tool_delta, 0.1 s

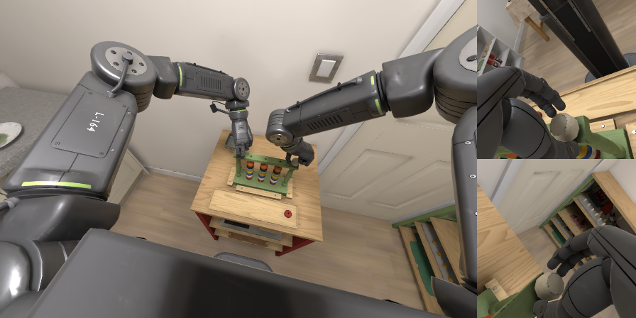R 201 456 321, 0 100 0, 100 0 7, 36, tips 12 15 104, 20 63 106, 5 64 105, -9 34 55, -18 33 50. L -1 457 367, 0 100 0, -21 0 98, 36, tips 12 -15 104, 20 -63 105, 6 -64 105, -8 -34 56, -18 -33 50. Base. Head 12 54. Camera 1468, 0 81 58, 100 0 0

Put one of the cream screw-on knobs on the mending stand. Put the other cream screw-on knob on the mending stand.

R500500500500500500491t500505500i500494499m500496500r500500499l500500500 L500500500500500500491t500495500i500505500m500505500l500500500 B500500500
